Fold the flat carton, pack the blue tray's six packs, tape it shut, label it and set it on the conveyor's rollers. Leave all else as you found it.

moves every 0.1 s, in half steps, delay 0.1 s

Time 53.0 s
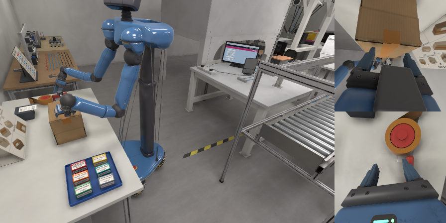C532 R261695608475579444415510552082e352655625 L351664480449562559420491441082e429661499

R569472387467452504500 L524552455541512515500
R577480392465450504500 L510572483543516514500
R579484400465452504500 L499584503542514517500
R577488407467454504500 L494586511539508520500
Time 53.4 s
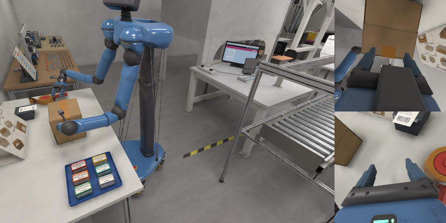C532 R274691588493564424403515521082e357658621 L352678476451537579415499447082e429660493

R581488406469454503500 L495562513525504513500
R586488402467452504500 L498526505509500505500
R588488401464450503500
R588488403464450503500
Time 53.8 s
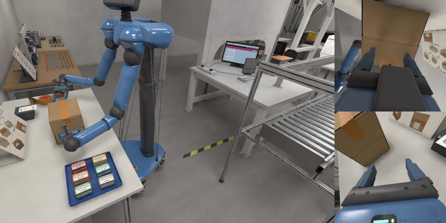C532 R292689567521544413402512483082e359660616 L351686477450524583414499448082e428659492

R589486404465450504500 L501500502
R588488407465450504500
R561492434475466502500
R526496474487486501500
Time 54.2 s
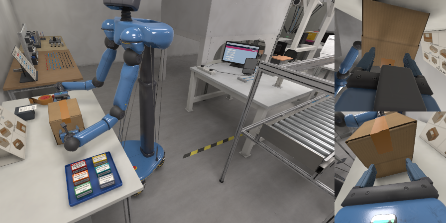C532 R309687548548526416413501450082e358659609 L352686477450524583414499448082e429659492

R505496496
hold
hold
hold
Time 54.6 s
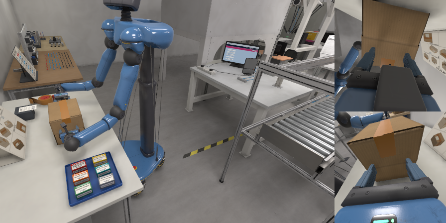C532 R309686548549524416414500449082e358659609 L352686478450525583414499448082e428659492

hold
R501500497 L501500497
hold
hold
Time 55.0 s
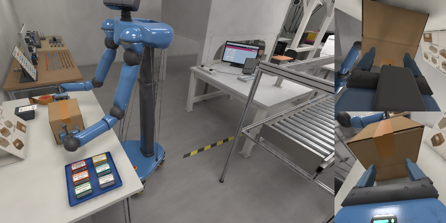C532 R309686548549524416414500449082e358659609 L352686477450525583414499448082e428659492

R511504484 L489504516
R521510469 L479510531502502499500
R521508469 L480508530
R515500478499500503500 L487500521499500503500
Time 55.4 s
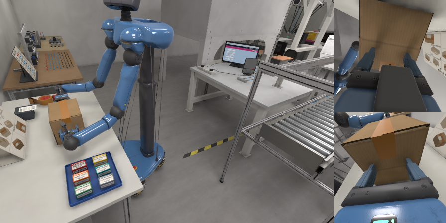C532 R313688543549524417414500449082e361660608 L348688482451524584414500449082e428659494

R507482491491500515500 L494482511489500516500
R502466495483502527500 L500466509482502530500
R502462495478502536500 L501464508478502536500
R501466493475502542500 L499468507476502541500
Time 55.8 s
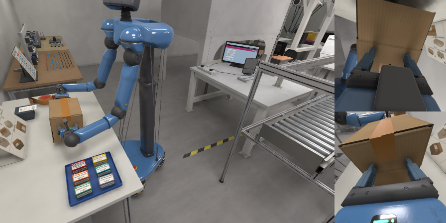C532 R313682542546524414416480449082e364661608 L348682483445524580416479449082e430661497

R499472492472502545500 L498472505473502544500
R499478494470502546500 L496480506471502548500
R499488494469502548500 L496488506470502550500
R499494494466502552500 L496496506468502551500
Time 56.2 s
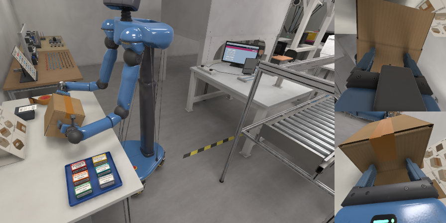C532 R313678542538521410430442458082e369663610 L347677482437519576431441458082e434663500

R499506494465500555500 L496508506465502555500
R499516494464500557500 L496518506464502557500
R501528493464500557500 L498530505464502557500
R500536491464500557500 L495538504464500557500
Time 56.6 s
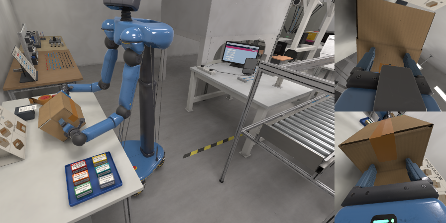C532 R312681541531511406463410477082e372664611 L347681482431509572464410477082e436664502

R499526492463500560500 L495530504462500558500
R499512494461500561500 L495514504460502559500
R501504493463494560500 L493506505460506559500
R501500493465488559500 L493504505460512559500
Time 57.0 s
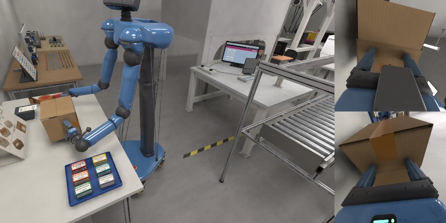C532 R311685541530499405507400504082e369663610 L346685482431497572508400504082e434663500

R500500491468480562500 L492502506457520556500
R502500488471472565500 L492502506452526551500
R502500488477470567500 L492502506449526548500
R501502493481474567500 L493504505446524545500
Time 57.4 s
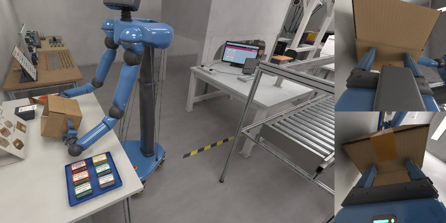C532 R311685540548499412549418529082e355657607 L345685482446497584550418529082e425657490

R502506495483478566500 L497510503445522544500
R503514497487480565500 L498516501446518541500
R501522497490482563500 L496524502446514537500
R501528497491486560500 L496530502447510534500
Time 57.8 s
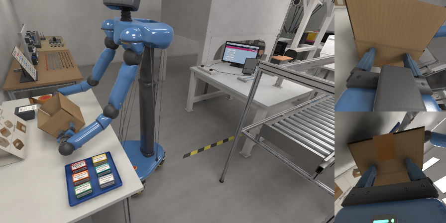C532 R310688540557516419576453544082e350654604 L345688481457515589576454545082e420654487

R501532497492490558500 L496536502450508530500
R504536498493492555500 L496538502454504529500
R504538498490494548500 L496540502461500530500
R504538498487496541500 L497540503469498529500
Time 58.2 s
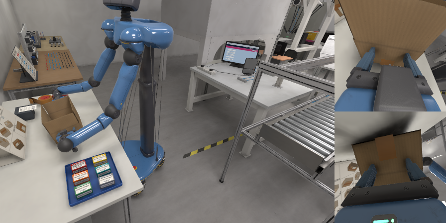C532 R309697540550534420586493550082e355657605 L345697481454534582586494550082e423656490

R503528501493498523500 L498528501481498517500
R499514507499498507500 L501510493
R489502520 L510498478
R480492530 L519492468
